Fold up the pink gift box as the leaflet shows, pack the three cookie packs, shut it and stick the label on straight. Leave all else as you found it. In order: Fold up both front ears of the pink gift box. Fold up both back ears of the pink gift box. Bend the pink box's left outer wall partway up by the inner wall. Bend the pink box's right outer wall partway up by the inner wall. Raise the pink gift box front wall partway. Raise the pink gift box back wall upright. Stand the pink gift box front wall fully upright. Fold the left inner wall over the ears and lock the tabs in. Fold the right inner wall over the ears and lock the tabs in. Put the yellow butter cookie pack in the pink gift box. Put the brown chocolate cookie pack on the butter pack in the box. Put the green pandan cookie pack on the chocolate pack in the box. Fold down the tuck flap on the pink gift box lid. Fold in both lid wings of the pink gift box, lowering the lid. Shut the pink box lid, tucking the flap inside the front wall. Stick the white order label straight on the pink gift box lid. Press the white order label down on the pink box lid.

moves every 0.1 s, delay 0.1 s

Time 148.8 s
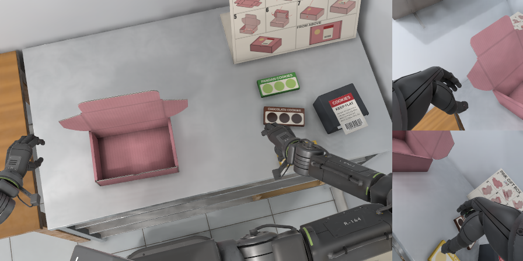C573 R559819338499600501457499590074t512496604i517582605m504582605r489583602l476583588e607724278 L400796328522589541498542409032t512483605i518439605m503438605r490438602l477436592e359753222

R553510497500513499500
R552510497500513499500
R537507497500509499500
R520503498
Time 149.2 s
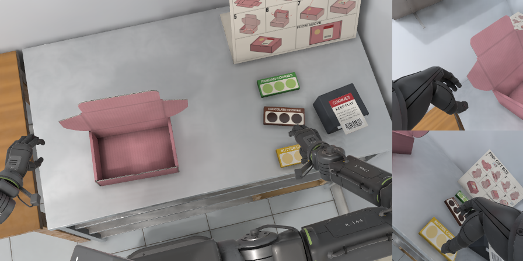C573 R578823338500600500471500596074t512496604i517582605m504582605r489583602l476583588e607721275 L400796328522589541498542409032t512483605i518439605m503438605r490438602l477436592e359753222

hold
R501499499500501500500
R499499499
hold
